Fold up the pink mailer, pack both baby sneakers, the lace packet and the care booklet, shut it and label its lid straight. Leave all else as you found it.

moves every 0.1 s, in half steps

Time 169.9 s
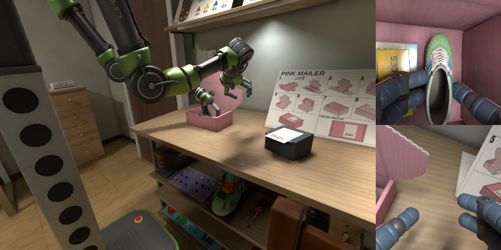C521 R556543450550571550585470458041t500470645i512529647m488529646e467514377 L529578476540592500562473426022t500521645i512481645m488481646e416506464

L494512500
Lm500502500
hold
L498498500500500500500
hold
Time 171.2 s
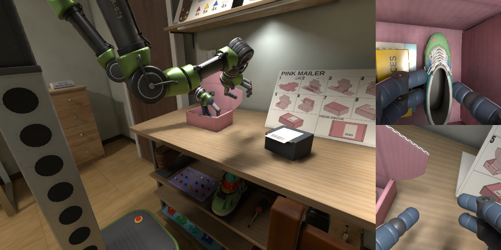C521 R556543450550571550585470458041t500471645i512528647m488529646e467514377 L529578475540592500562473426023t500521645i512480646m488480646e416506464

Lt500501500i500499500m500499500
Rm500496500 Lt500502500i500498500m500498500
Rt500503500m500499500 Lt500503500i500497500m500497500
Rt500506498i500496499m500496499 Lt500504500i500496500m500496500
Rt500499500i500500501m500499500 Lt500509500i500492500m500492500
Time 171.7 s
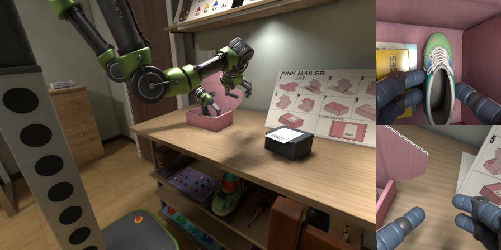C521 R556544450550571550585470458028t500478645i512523646m488524646e467514377 L529578475540592500562474426031t500525645i512477646m488476646e416506464

Ri500501500 Lt500509500i500492500
Rt500497501 Lt500505500
hold
hold
R498498502502496498500 L496484500
R500496504502490496500 L496462500
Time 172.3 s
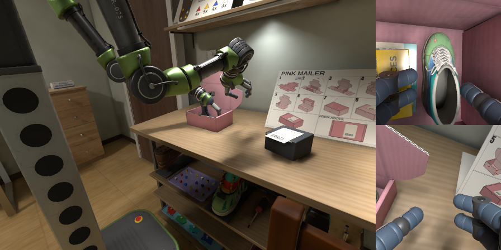C521 R556543450550571550585470458032t500475645i512524646m488524646e467514377 L529578475540592500562473426045t500532646i512469646m488470646e416506464

R500494504504484494500 L494434500
R502494506505482492500 L494412500
R503496508505478492500 L484394503502504500500
R507496513505476490500 L469382510504512500500
R511494517505472490500 L444390520510524499500
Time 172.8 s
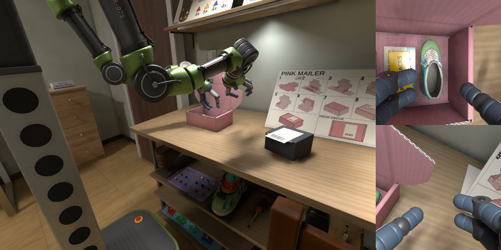C521 R557543452545566560589466470032t500475645i512524646m488524646e470513378 L526558476540592500560474424045t500532646i512469646m488470646e411508462

R515492519505470488500 L419408532518540495500
R519492520505466488500 L400432544525552490500
R520490520505466486500 L395446556529556484500
R522488520505464484500 L402456570534552477500
R520484520505466484500 L413462583538546471500
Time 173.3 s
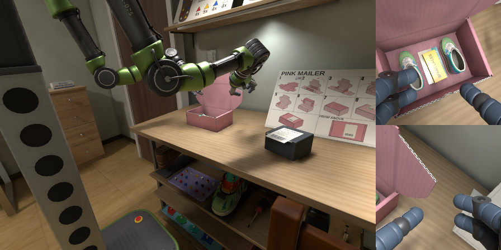C521 R561541456536560571591459489032t500475645i512524646m488524646e479510381 L509543485547588502532485406045t500532646i512469646m488470646e399512463

R521482518507466485500 L428468597543542467500
R519482518507468485500 L444472604545538467500
R512492521505468488500 L463478609545536469500
R502508526500470494500 L479486613546536472500
R493522532496474500500 L493492612546538476500
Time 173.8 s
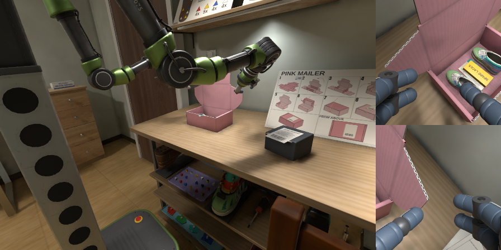C521 R565539462520553582585449512032t500475645i512524646m488524646e489505385 L496536510571570511499517401045t500532646i512469646m488470646e393513466

R489528531494478504500 L503498609544542481500
R488532529492484505500 L517514590535540489500
R484536527489488507500 L531538563526538496500
R484536523489492507500 L540560527516528501500
R484532521489494507500 L542568497508516505500
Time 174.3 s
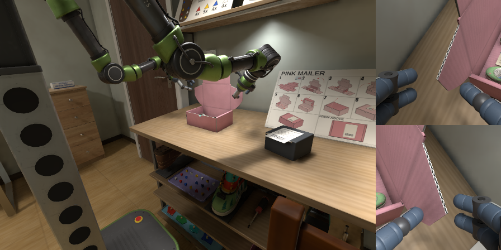C521 R563546468508558581585453525032t500475645i512524646m488524646e495501391 L500540527579561505475541412045t500532646i512469646m488470646e402508478

R487528517492494505500 L538566481502508506500
R487526515494494506500 L532556476
R489518511496496504500 L521538484
R491510507
L502506496
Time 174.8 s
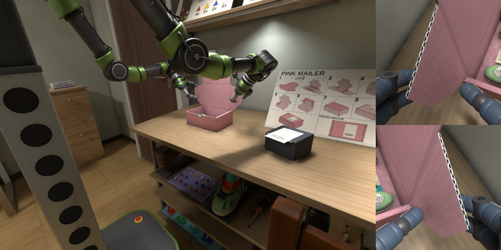C521 R560553472502563578586459531032t500475645i512524646m488524646e497499394 L508553524578563502469541414045t500532646i512469646m488470646e406506479

hold
hold
hold
hold
R496498496498504500500t500505500i500495500m500496500 L498496498500498502500t500495500i500504500m500504500
R494498496498508500500 L496496496500496502500
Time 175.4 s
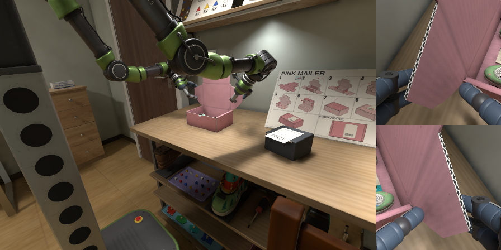C521 R560553472503564577586459530028t500477645i512522646m488523646e497499394 L508553524577563503469541414041t500530646i512471646m488471646e406506479

R494498496t500505500 Lt500495500i500504500m500504500
Rt500505500i500495500m500496500 Lt500495500i500504500m500504500
Rt500505500i500495500m500496500 L498498498t500495500i500504500m500504500
Rt500505500 Lt500495500i500504500m500504500
Rt500505500i500495500m500496500 Lt500495500i500504500m500504500
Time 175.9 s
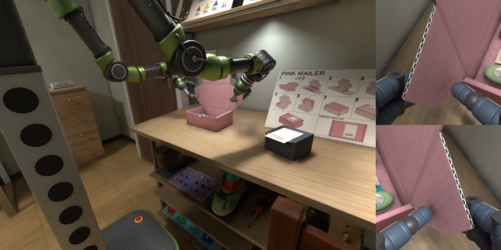C521 R559553472505564577587459528015t500485645i512516646m488517646e496500393 L508553524577564503470541414028t500522645i512477646m488477646e406507478

Rt500505500i500495500m500496500 Lt500495500i500504500m500504500
Rt500505500i500495500 Lt500495500i500504500m500504500
Rt500505500i500495500m500496500 Lt500495500i500504500m500504500
Rt500499500i500495500m500496501 Lt500495500i500504500m500504500
Rt500499500i500499500 Lt500495500i500504500m500504500
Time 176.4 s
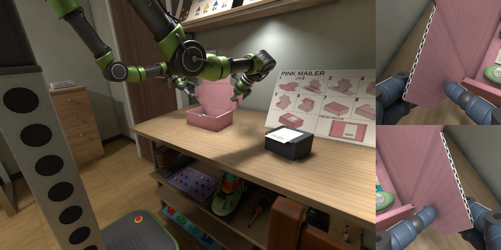C521 R559553472505564577587459528005t500489646i512510647m488512647e496500393 L508553523577564503470541414015t500515646i512482646m488483646e406507478

Rm500495500 Lt500495500i500504500m500504500
Ri500501500m500494500 Lt500495500i500504500m500504500
Rm500494500 Lt500495500i500504500m500504500
Rt500506497i500496498m500496498 Lt500495500i500504500m500504500
Rt500512495i500491497m500493496 Lt500499500i500504501m500504501
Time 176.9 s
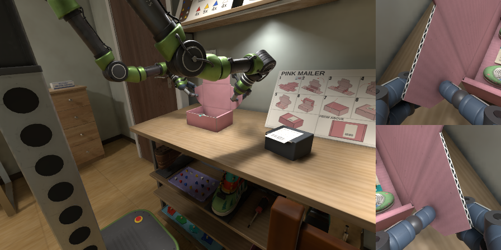C521 R559553471505564577587459528003t500489645i512509646m488508647e496500393 L508553523577564503470541414004t500509646i512487646m488487647e406507478

Rt500516493i500488495m500490494 Li500504500m500499500
Rt500514494 Lt500495498i500501499m500502499
R498496498500502500500m500489495 Lt500489495i500504497m500506497
R496498498498508502500 L496498496498494502500t500484492i500508496m500511495
R492498495498514506500 L494498494496488504500i500510496m500512495
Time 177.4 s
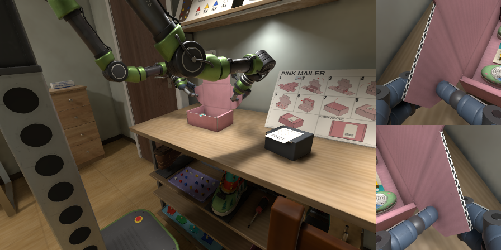C521 R559553472506564576588460526000t500491644i512508646m488508646e495500393 L508553523576564504471540413000t500506644i512489646m488488646e406507478

R487500493495522508500 L491500489494480506500i500510496
R483500489495528510500 L487498485490472505500
R477500488495534514500 L486498479488466505500
R475498490495538516500 L488498475486460505500
R473498492497540516500 L490498473486458505500
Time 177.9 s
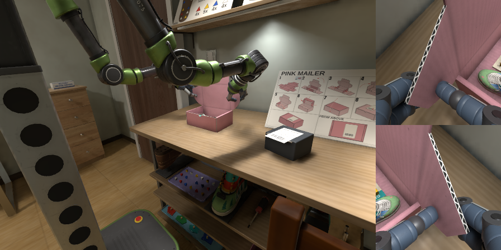C521 R556553469518569570595469506000t500492644i512507645m488509647e488505390 L506553520571569516492531405000t500505644i512490645m488487646e401510473

R472498496497542516500m500487494 L494496471484456503500
R470498500499544516500 L496496472484454503500
R470496502499546516500 L498496470484454501500t500489495m500513495
R470498504499546516500 L502496470484454501500
R469498506501546516500 L504498470484454499500
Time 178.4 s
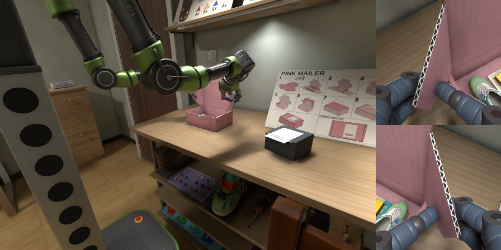C521 R551553469531573561595480477000t500492644i512507645m488508646e477510385 L505553515562573530522521405000t500505644i512490645m488488646e396513465

R469498508503544516500 L506498470484452497500
R471498510505544514500 L508498471484454495500
R473498512509544515500 L510498473485454493500
R475498514511544513500 L512498475485456491500
R477498514515542511500 L512498477487458487500
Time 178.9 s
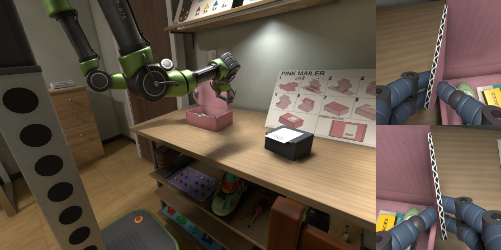C521 R545553471542575551581494442000t500492644i512507645m488507646e467513381 L507553509550576542558507418000t500505644i512490645m488490646e392514460

R479500514519538508500m500490496 L512500479489462483500
R479502512524532504500 L512502481494466479500
R479506510526526498500 L507506483500472478500
R480512502527518490500 L499512482508478477500
R483516493530512482500 L491516481516484477500m500509497
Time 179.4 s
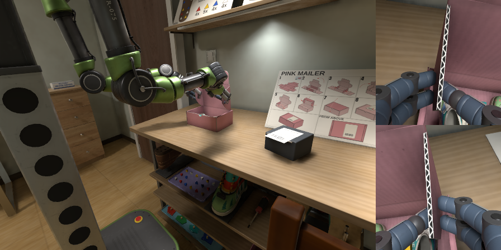C521 R541554473553566553567506426000t500492645i512507645m488507645e458515376 L509554505551569552575495434000t500505644i512491645m488490645e388515456

R481520486530506476500 L485520481522490478500
R481524482530500472500 L483522481528496478500
R481528482528496470500 L481526480530498482500
R481532482529496468500 L481528482529500486500
R483532483529494466500 L485528483525502490500
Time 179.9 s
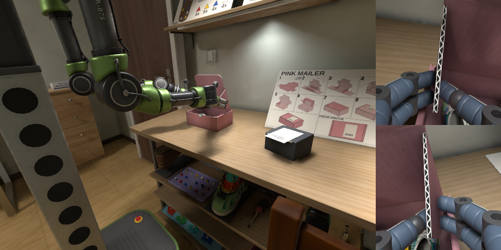C521 R538559470564540566569508428000t500492645i512507645m488507645e449516369 L505559502557549566577498436000t500505644i512490645m488490646e379516452

R485532483529494464500 L485526485523504494500
R487530487529492464500 L489522489520506498500
R489530489529494466500i500491496m500492497 L489518491516506501500
R491526491526496472500 L493514491512506503500
R493522493524500480500 L494512494510506503500
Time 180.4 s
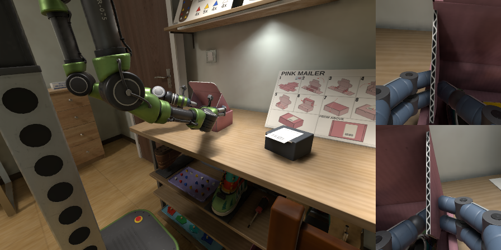C521 R536564467567509573573506432000t500492645i512507645m488506645e451516370 L503564500560539570574506433000t500505644i512489645m488490646e377516451

R494512496517500487500
L498502498t500490495i500511496
hold
R496502500
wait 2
R496502500t500515492i500488494m500491496 L500496498500502502500t500492496i500508497m500507497
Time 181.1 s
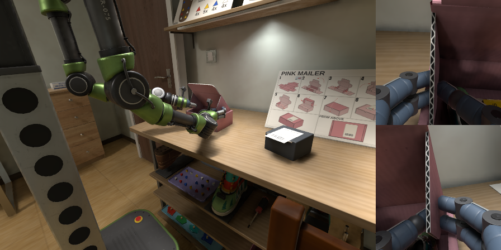C521 R536565467568502573573507432000t500492645i512507645m488506645e454516372 L503564499561538570573507432000t500505644i512489645m488491646e376516451

R496504500t500517490i500486493m500489495 L496490496498502504500t500497499i500503499m500502499
Rt500518490i500485493m500488495 L483482483498504502500t500501500i500499500m500499500
R496504500 L469470465500506498500t500502500i500498500m500498500
L452456442508514497500t500503500i500497500m500497500
L443444429516520497500t500505500i500497500m500496500
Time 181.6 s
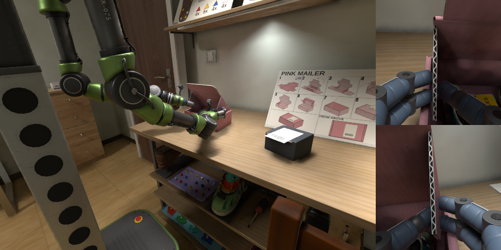C521 R536566467568502573573507432000t500492644i512507645m488506645e454516372 L500561495563539568571508430002t500507645i512486646m488488646e369516450

L455438432534528503500t500515501i500488500m500488500
L475436442554536508500t500523500i500477499m500477499
L492438453565540513500t500522500i500479500m500478499
L499442460571540516500i500490500m500489500
L501446464571538518500t500507500i500499500
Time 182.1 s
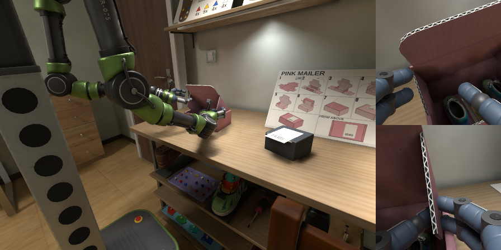C521 R536566467568502574573507432000t500492644i512506645m488507645e454516372 L493546481579518559548541423050t500532645i512464646m488465646e357514448

L501452464571536518500
L503456466571536518500
L503458468571536518500m500501500
L504462470571536520500
L504466470570536522500
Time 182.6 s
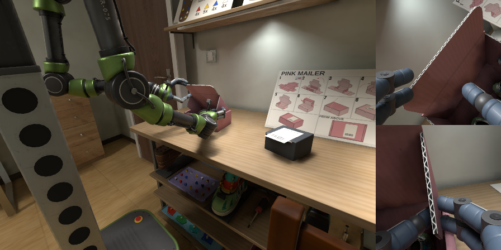C521 R536566467568502574573506432000t500492644i512506645m488507645e454516372 L494535473592502540520583449051t500534645i512466646m488466646e354513448

L504468472570536522500
L506468476570536522500
L506470480568536524500
L509472483568536526500
L511472487566536527500
